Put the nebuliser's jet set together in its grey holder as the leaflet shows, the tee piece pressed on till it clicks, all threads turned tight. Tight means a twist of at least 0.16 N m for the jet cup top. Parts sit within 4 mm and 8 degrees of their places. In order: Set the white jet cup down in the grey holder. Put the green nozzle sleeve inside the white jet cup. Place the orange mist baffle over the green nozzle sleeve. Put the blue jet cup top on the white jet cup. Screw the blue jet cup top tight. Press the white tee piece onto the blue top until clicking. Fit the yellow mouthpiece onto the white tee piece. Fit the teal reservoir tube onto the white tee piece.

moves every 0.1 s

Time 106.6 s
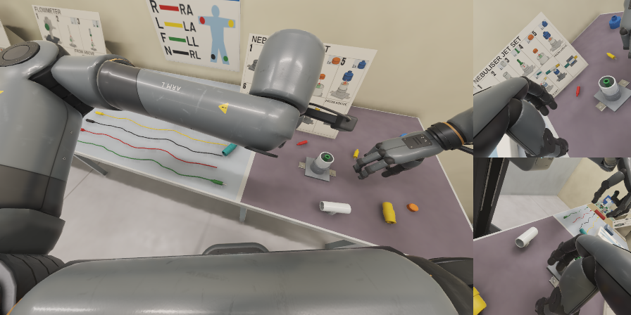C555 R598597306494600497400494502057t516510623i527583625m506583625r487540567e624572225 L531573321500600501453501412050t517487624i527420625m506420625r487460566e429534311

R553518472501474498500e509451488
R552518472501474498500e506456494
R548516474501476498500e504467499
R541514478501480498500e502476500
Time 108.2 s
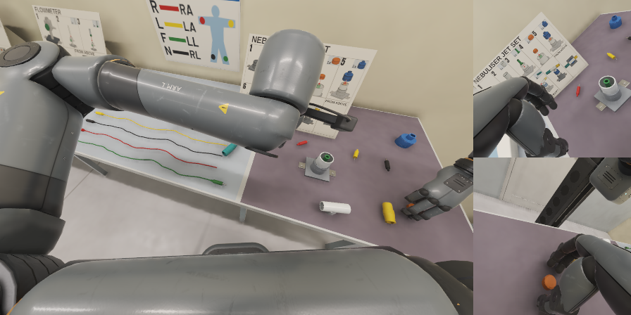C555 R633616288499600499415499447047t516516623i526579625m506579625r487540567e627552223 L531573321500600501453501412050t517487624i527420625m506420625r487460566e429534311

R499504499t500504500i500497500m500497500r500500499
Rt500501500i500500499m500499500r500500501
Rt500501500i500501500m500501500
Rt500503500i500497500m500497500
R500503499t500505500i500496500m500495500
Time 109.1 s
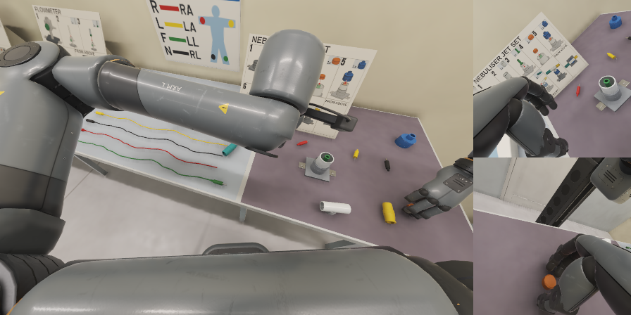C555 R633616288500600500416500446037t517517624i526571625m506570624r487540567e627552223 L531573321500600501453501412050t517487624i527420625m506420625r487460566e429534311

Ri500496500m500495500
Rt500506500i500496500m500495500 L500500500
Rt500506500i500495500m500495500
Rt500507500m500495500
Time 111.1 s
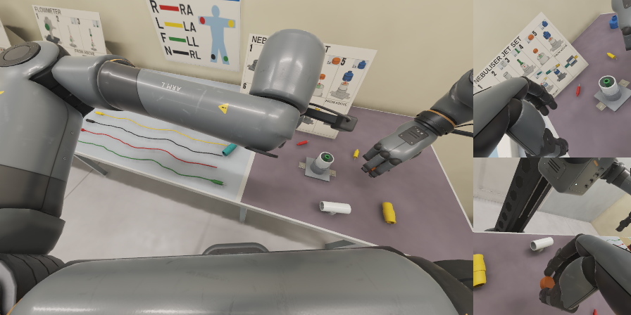C555 R596594307497600500409497459017t517525624i525560624m506557624r487541562e628542234 L531573321500600501453501412050t517487624i527420625m506420625r487460566e429534311

R447480529501507502500e496471530
R450482527501507502500e493468528
R458489522502506501500
R468499517501504501500
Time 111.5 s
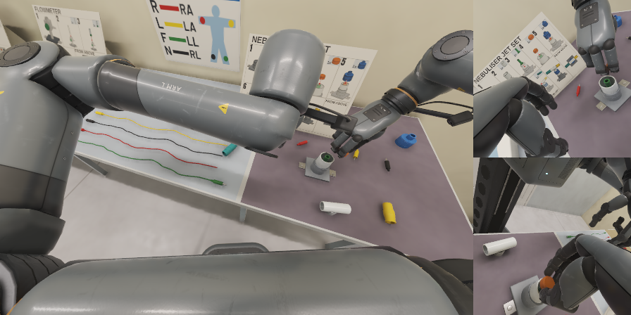C555 R574587318496600501405496468017t517525624i525560624m506557624r487541562e626529246 L531573321500600501453501412050t517487624i527420625m506420625r487460566e429534311

R482510510
R492516505501501501500
R498512502
hold
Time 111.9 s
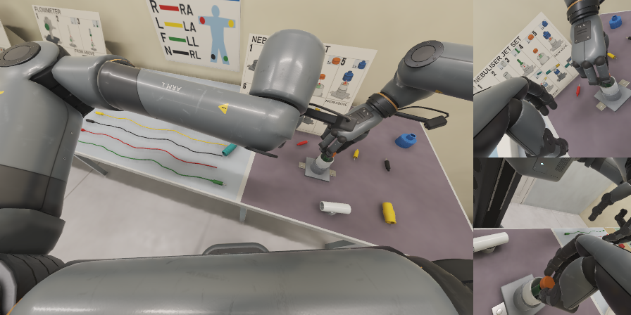C555 R570591320495600501405496470017t517525624i525560624m506557624r487541562e622523251 L531573320500600501453501412050t517487624i527420625m506420625r487460566e429534311

hold
R500500500
R500501500
R500503501499500501500
R499505501
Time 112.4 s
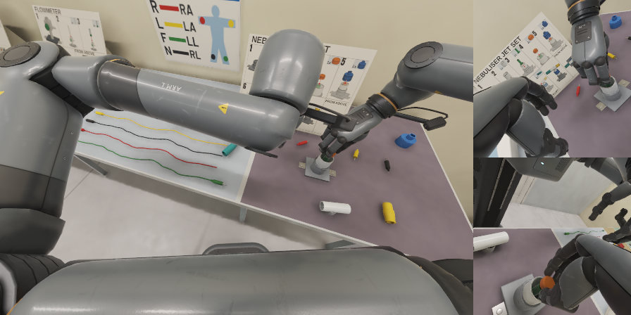C555 R570592321494600501405495470017t517525624i525560624m506557624r487541562e622522252 L531573321500600501453501412050t517487624i527420625m506420625r487460566e429534311

R499507501499501501500
R500509500
R500508500
R500507500
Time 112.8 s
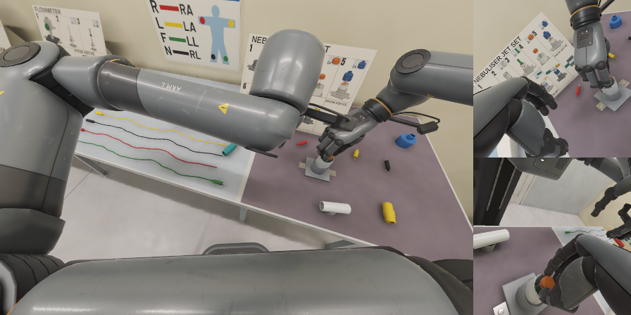C555 R570595321493600500405494471017t517525624i525560624m506557624r487541562e621520254 L531573321500600501453501412050t517487624i527420625m506420625r487460566e429534311

hold
hold
hold
Rt500502500i500499500m500499500
Rt501500500i500499500m500499500
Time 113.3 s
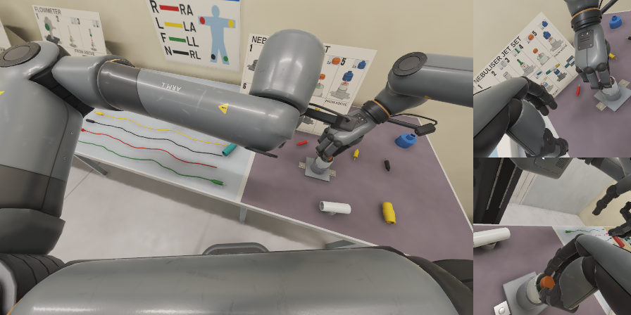C555 R570596321493600500405494471017t517525624i525560624m506557624r487541562e621520254 L531573321500600501453501412050t517487624i527420625m506420625r487460566e429534311

Rt500499500i500501500m500501500
Rt500498500i500502500m500502500
Rt500498500i500503500m500503500
Rt500497500i500503500m500503500
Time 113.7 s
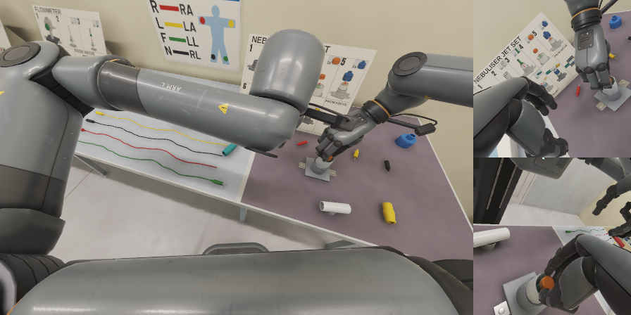C555 R570596321493600500405494471021t517523624i525562625m506559625r487541562e621520254 L531573321500600501453501412050t517487624i527420625m506420625r487460566e429534311

Rt500494500i501508500m500510500r500500502
Rt500494500m500510500r500499503
Ri501506500m500508500r500499503
Rt500501500r500499502
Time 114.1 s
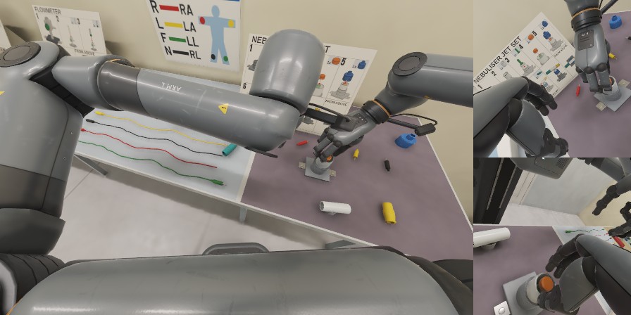C555 R570596321493600500405494471035t517517624i526569625m506569625r487540565e621520254 L531573321500600501453501412050t517487624i527420625m506420625r487460566e429534311

Rt500504500r500500502
Rt500505500
Rt500504500
hold
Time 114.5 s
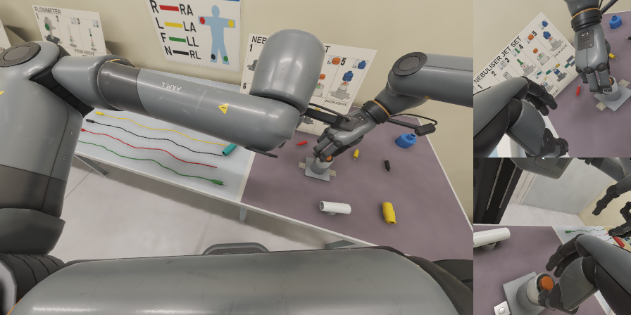C555 R570596321493600500405494471032t517522624i526571625m506570625r487540567e621520254 L531573321500600501453501412050t517487624i527420625m506420625r487460566e429534311

hold
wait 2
Re498496502
hold
R499500500500499500500e495490503
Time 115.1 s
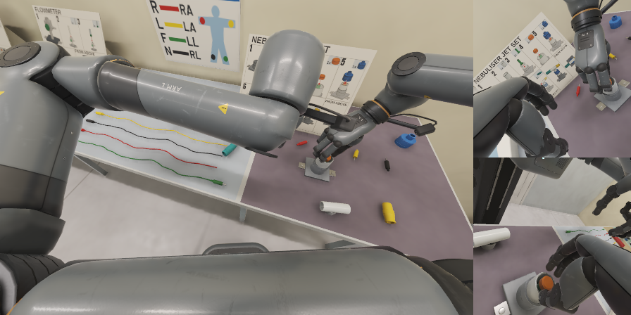C555 R570597321493600500405494471031t517523624i526571625m506570625r487540567e620519254 L531573321500600501453501412050t517487624i527420625m506420625r487460566e429534311

Rt500499500i500501500m500501500e493487504
R501492500t500493500i501507500m500507500
R502483501500501500500t500485500i501512500m500512500
R510481503500504500500t500483500i501516500m500516500
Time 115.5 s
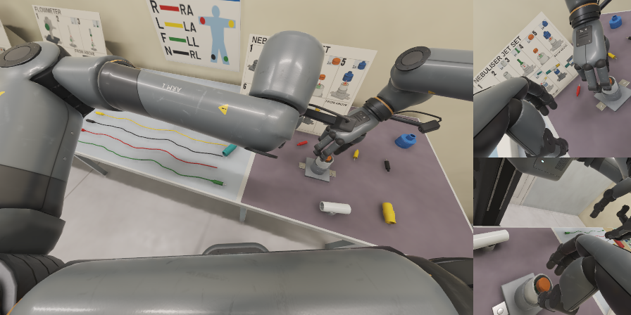C555 R570593321493600500405494470044t517516624i526577625m506577625r487540567e620518253 L531574320500600501453501412050t517487624i527420625m506420625r487460566e429535311

R521485506500507500500t500483500i502517500m500517500
R533494510500511499500t500487500i501514500m500514500e516539485
R544502514500514499500e511533488
R552507517499517499500
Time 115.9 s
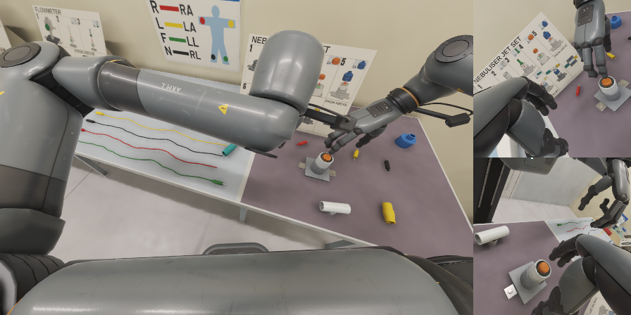C555 R583590326494600501401494485081t517498624i528596625m506595625r487540567e626533247 L531573320500600501453501412050t517487624i527420625m506420625r487460566e429534311

R556508518499518498500
R557507519500518497500
R557507519500519498500e501506502
R558507519500519498500e501508506
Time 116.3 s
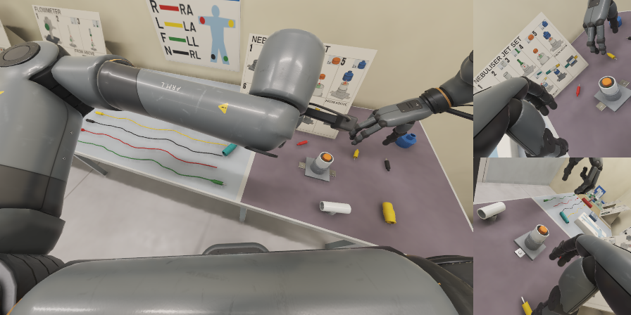C555 R608593334496600501401496513082t517497624i528596625m506596625r487540567e627536247 L531573321500600501453501412050t517487624i527420625m506420625r487460566e429534311

R558508519500519498500
R559507519500519498500
R558507519500519498500
R558507519499519498500
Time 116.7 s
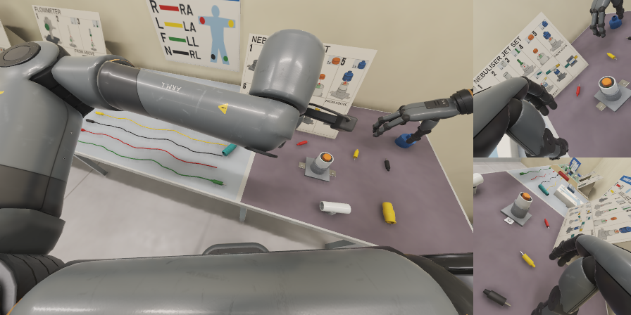C555 R630596341497600501407497537082t517497624i528596625m506596625r487540567e628545252 L531573321500600501453501412050t517487624i527420625m506420625r487460566e429534311

R558507520499519498500
R553506518500517498500
R546506516500515497500
R535504512500512497500
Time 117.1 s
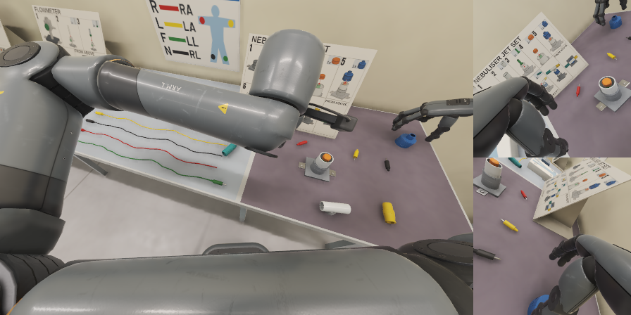C555 R655600349498600500421499562082t517497624i528596625m506596625r487540567e624554267 L531573321500600501453501412050t517487624i527420625m506420625r487460566e429534311

R525502508500508498500
R515500504500505499500
R506499502500502499500
hold
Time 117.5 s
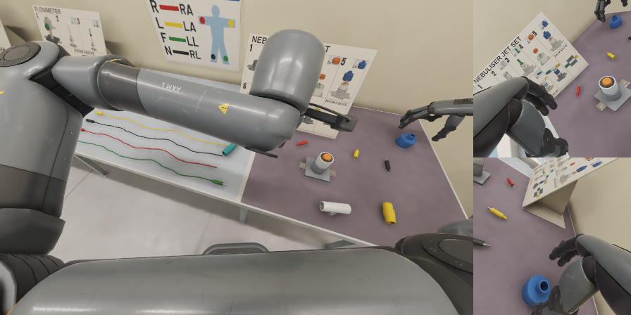C555 R662600351499600500427500568082t517497624i528596625m506596625r487540567e621554276 L531573320500600501453501412050t517487624i527420625m506420625r487460566e429534311

hold
hold
hold
R499507501t500503500i500496500m500496500
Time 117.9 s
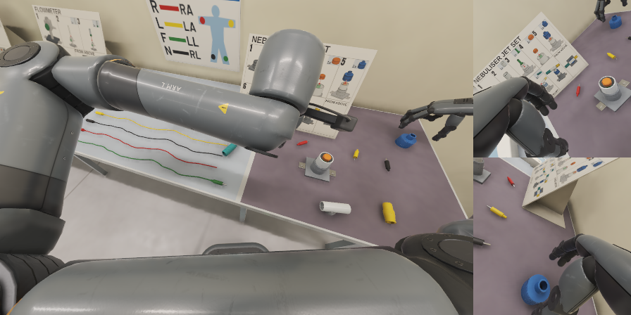C555 R662600352500600500427500568082t517497624i528596625m506596625r487540567e621553276 L531573321500600501453501412050t517487624i527420625m506420625r487460566e429534311

R499515501t500504500i500495500m500495500
R499520501t500504500i500495500
R499520500t500501500i500499500m500500499
R500518500t500503500i500498500m500498500r500500499
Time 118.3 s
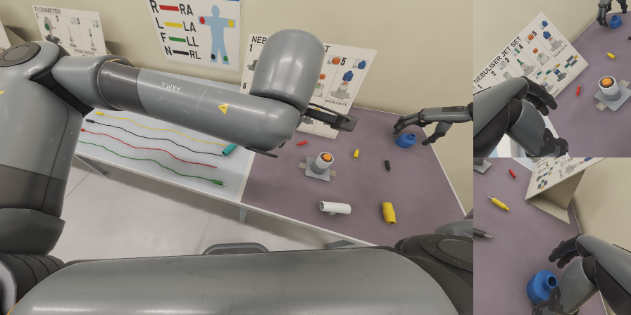C555 R662609352500600500427500568074t517501624i528591625m506592624r487540567e620557276 L531573320500600501453501412050t517487624i527420625m506420625r487460566e429534311

R500514500t500501500i500499500m500499500r500499500
R500508500t500501500m500498500r500500499
Rt500502500i500498500m500498500r500500498
Rt500501500i500501500m500501500r500501500
Ri500501500m500501500r500500501
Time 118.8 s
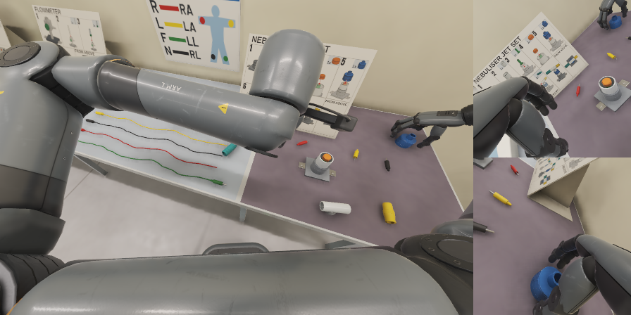C555 R662612352500600500427500568070t517504624i528590625m506591625r487540566e620558277 L531573321500600501453501412050t517487624i527420625m506420625r487460566e429534311

Rt500501500i500497500m500497500
R500500500t500503500i500495500m500495500
R500501500m500495500
Rt500504500i500495500m500495500
Rt500503500i500495500m500495500
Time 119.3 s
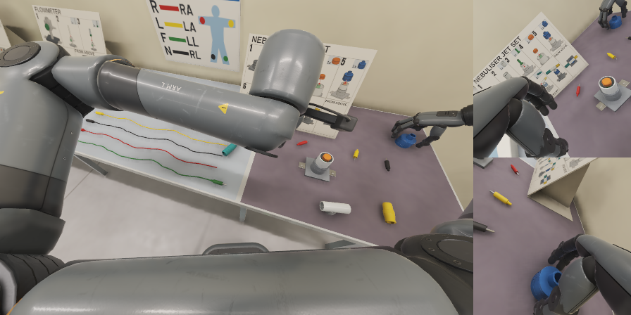C555 R662612352500600500427500568062t517506624i527585625m506585625r487540566e620558277 L531573321500600501453501412050t517487624i527420625m506420625r487460566e429534311

Rt500503500i500495500m500495500
Rt500503500i500495500m500495500
Rt500504500i500495500m500495500
Rt500504500i500495500m500495500
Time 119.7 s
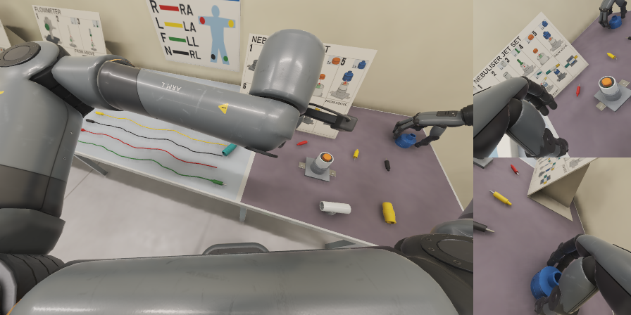C555 R662612352500600500427500568052t517510624i526579625m506578625r487540566e620558277 L531573321500600501453501412050t517487624i527420625m506420625r487460566e429534311

Rt500504500i500495500m500495500
Rt500504500i500495500m500495500
Rt500504500i500495500m500495500
Rt500501500i500499500m500499500
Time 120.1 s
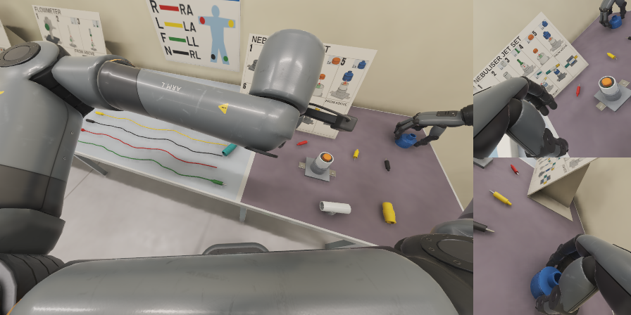C555 R662612352500600500427500568044t517513624i526573625m506573625r487540566e620558277 L531573321500600501453501412050t517487624i527420625m506420625r487460566e429534311

Rt501515498i500494499m500495498r500500499
Rt502529494i499488497m500489496r500500497
R500498500t503538489i499483495m500484494
R498488500500499500500t503536490i499482495m500484494r500500497
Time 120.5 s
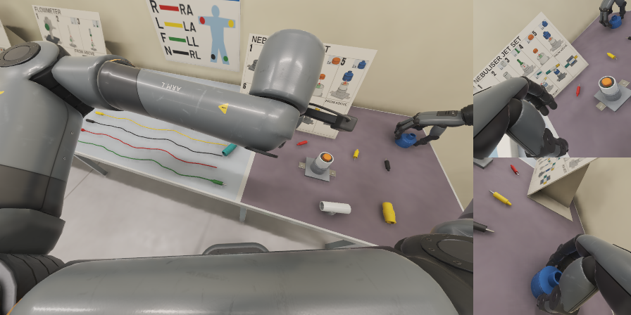C555 R662612352500600500427500568040t517516623i526573625m506573624r487540564e620558277 L531573321500600501453501412050t517487624i527420625m506420625r487460566e429534311

R494478499500498500500t504537489i498480495m500481494r500500497
R482474498500495500500r500500497e512490475
R467474498500492500500r500500497
R452477497500489500500
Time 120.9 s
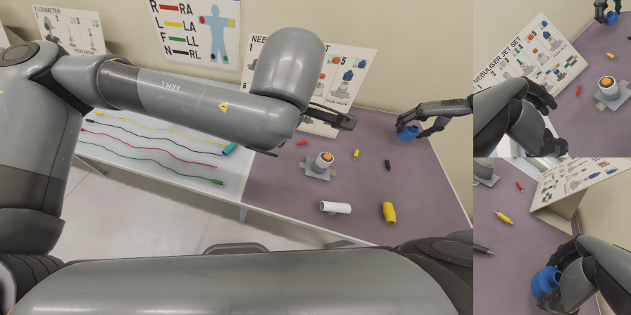C555 R652600352501600500421501561040t516516624i526573625m506572625r487540560e624554268 L531573321500600501453501412050t517487624i527420625m506420625r487460566e429534311

R441478497500487501500m500481493r500501497
R437480496500486501500
R437479496500485501500
R437479496500485501500r500501499e501484490
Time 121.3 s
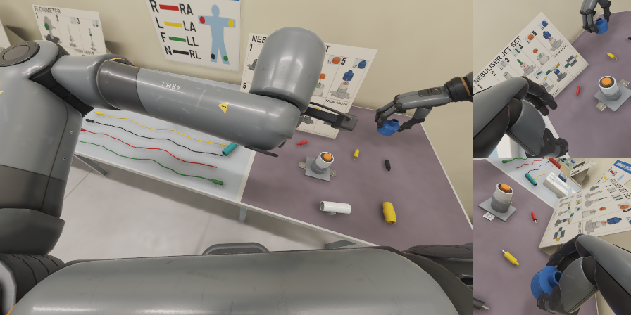C555 R625592349501600500410501543040t516516624i526573625m506572625r487541558e627547258 L531573321500600501453501412050t517487624i527420625m506420625r487460566e429534311

R439479497500485501500e500488497
R444482497500487501500e500495502
R452484498500489502500e499498503
R464488498500491502500
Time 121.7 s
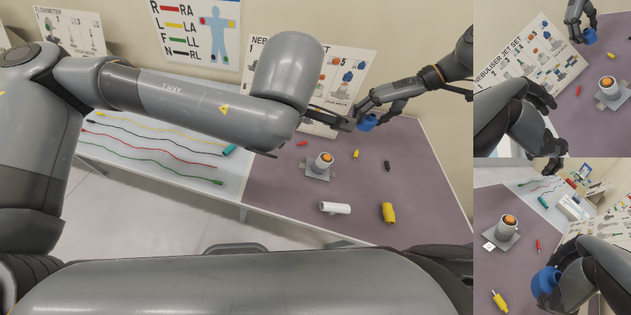C555 R603585348500600500403501526040t516516624i526573625m506572625r487542557e627544257 L531574321500600501453501412050t517487624i527420625m506420625r487460566e429534311

R476491499500494501500
R488495499
hold
R500500500
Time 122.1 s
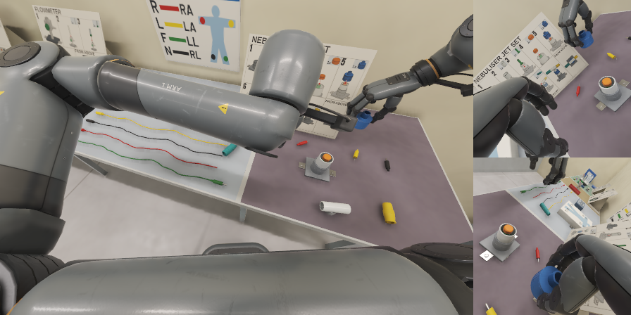C555 R599583347500600500403500522040t516516624i526573625m506572625r487542557e627544258 L531573321500600501453501412050t517487624i527420625m506420625r487460566e429534311

hold
hold
hold
B496500499
B485500495
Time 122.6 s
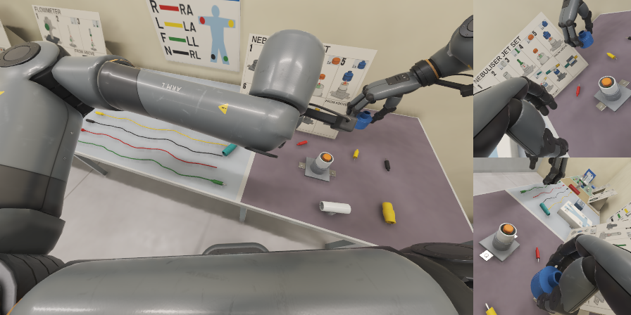C555 R599583347500600500403500522040t516516624i526573625m506572625r487542557e627545258 L531573320500600501453500412050t517487624i527420625m506420625r487460566e429534311

B470500489
B456501484
B448501480
B445501480
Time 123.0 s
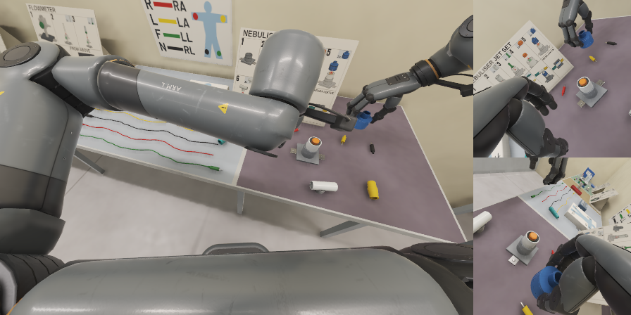C555 R599583348500600500403500522040t516516624i526573625m506572625r487542557e627545259 L531573321500600501453501412050t517487624i527420625m506420625r487460566e429534311

B448501483
B455501485
B467500490
B484500495
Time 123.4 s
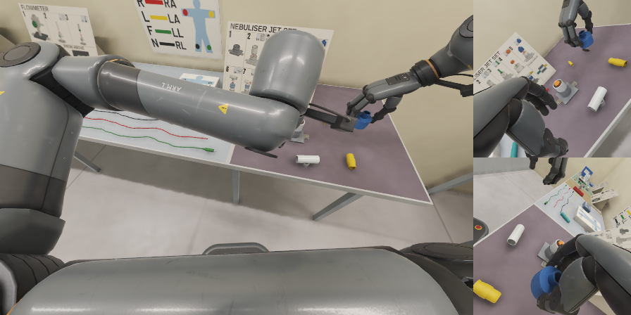C555 R599583348500600500403500522040t516516624i526573625m506572625r487542557e627545260 L531573321500600501453501412050t517487624i527420625m506420625r487460566e429535312

B496500493
B501500479
R501501502t506537489r500501499 B501500460
R503499497 L502499497 B500500444
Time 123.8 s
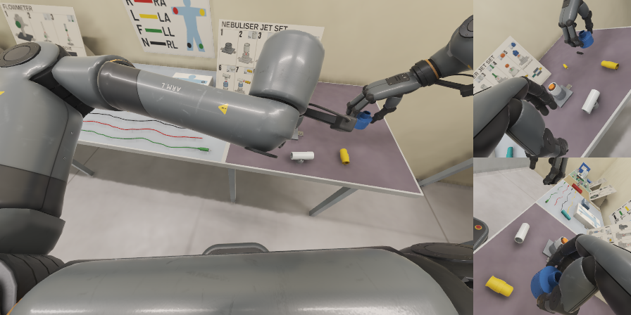C556 R599583347500600499403500522040t517516624i526573625m506572625r486542557e628544257 L531574320500600500453500412050t517487624i527420625m506420625r487460566e429534310

L503498496 B500500437
R501500498 B500500440
B500500450
B500500466
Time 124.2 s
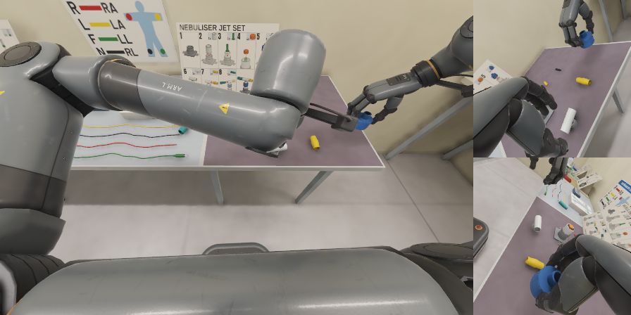C555 R599584347500600500403500522040t519516624i526573625m506572625r486543556e627544258 L531573320500600501453501412050t517487624i527420625m506420625r487460566e429534311

R498498500 B500500485
R498499501t502537488m500482493 L498500500
hold
hold
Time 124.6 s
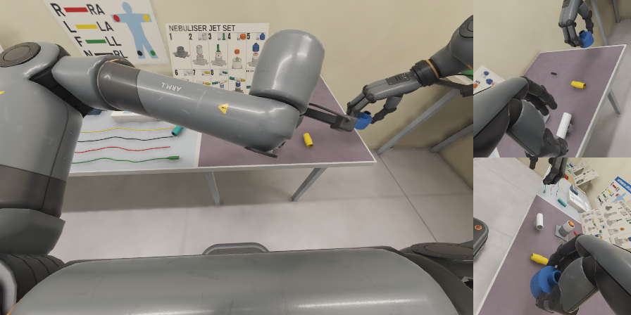C555 R599583348500600500403500522040t518516624i526573625m506572625r486543556e627545259 L531573321500600501453501412050t517487624i527420625m506420625r487460566e428534311

hold
hold
hold
hold
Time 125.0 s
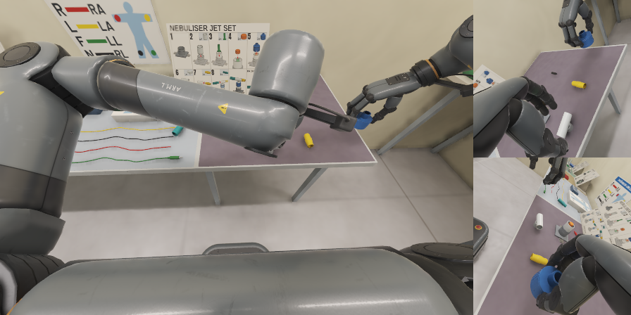C555 R599583348500600500403500522040t518516623i526573625m506572625r486543556e627545258 L531573321500600501453501412050t517487624i527420625m506420625r487460566e429534311

hold
Lt500502500i500496500m500503498
Lt500509501i501489501m500517490
Lt500518500i501483501m500531472
Lt501522498i502483499m500528462
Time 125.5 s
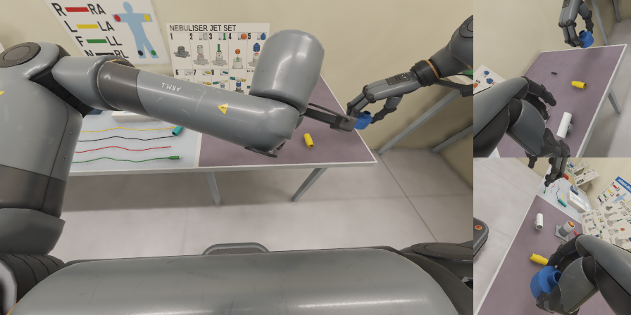C555 R599583348500600500403500522040t518516623i526573625m506572625r486543556e627545258 L531573321500600501453501412056t516496624i528409626m506439613r487460566e429534311

Lt500517498i501486498m500517464
Lm500506479
Lt500504499m500502491
Lm500501496
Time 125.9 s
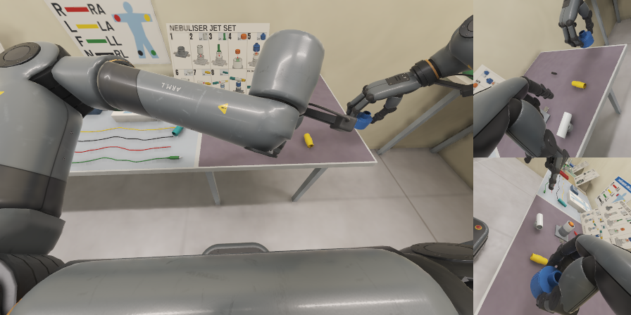C555 R599583348500600500403500522040t518516623i526573625m506572625r486543556e627545258 L531573321500600501453501412070t517513622i529395624m506456577r487460566e429534311

Lm500500498
hold
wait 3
R489499504500496500500 L495503510497501495500t500490502i499506501
R475499508500492500500 L489506523494502490500t500485502i499512501
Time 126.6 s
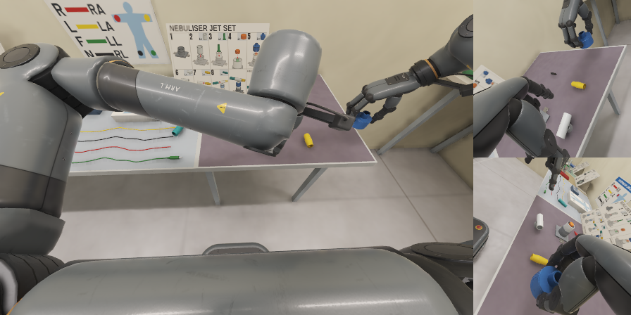C555 R598583348500600500402500522040t518516623i526573625m506572625r486543556e627546260 L531573321501600500453501412071t517513622i529395624m506456575r487460566e426536311

R459498514500488500500 L482510538491503485500t500483502i499514501
R448498518500485500500 L477513548489503480500t500494500
R441498520500482500500 L474517554486504477500t500495500
R438498521501481500500t502537489 L472518558485504475500i500501500e468532479
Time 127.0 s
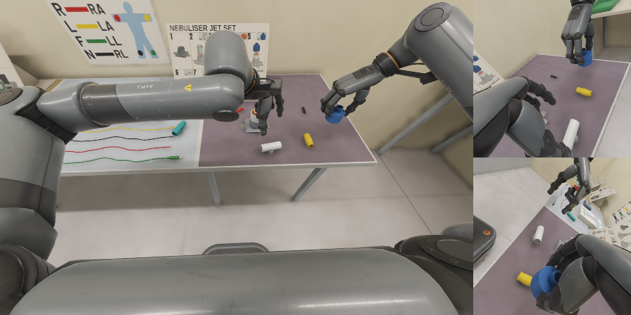C555 R577583355500600499400500498040t518516623i526573625m506572625r486543556e621556276 L523579340528594482448499414047t517497624i527410625m506456575r487460566e409550304

R437497521501480500500 L472519560484504474500t500497500i500501500e480527484
R438497520501480500500 L473519560484504474500t500492500i499507500m500500498r500500499e497529493
R440497520501481500500 L475519559484504476500t500501500i500499500m500500501r500500501e513533501
R443498520500482500500 L476518556484504477500t500495500i500505500m500500499r500500499
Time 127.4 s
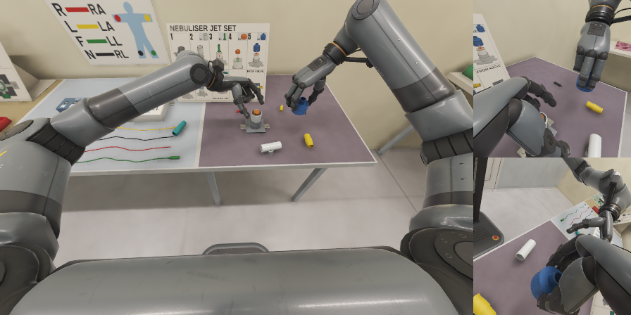C555 R550581364500600501405500469040t516516623i526573625m506572625r486543556e605560297 L512587365558571460443499418040t517491624i527414625m506456574r487460566e407563300

R446498518500483500500 L480516547486503480500t500503500i500499500m500500501r500500501
R450498516501485500500 L484515539488502483500
R454499514501486500500 L489516530490502486500
R460505512501488500500 L497521519492502490500
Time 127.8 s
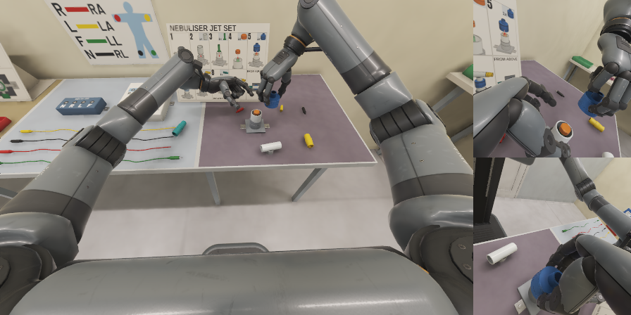C555 R528581371500600500415501448040t516516623i526573625m506572625r486543556e584557311 L505592382571544446440500420042t517494624i527413625m506456575r487460567e424571306

R470512510501490500500 L504524508495501494500
R483517505 L509520499498500497500
R494516501501498500500 L508514495
R499509499 L505507496
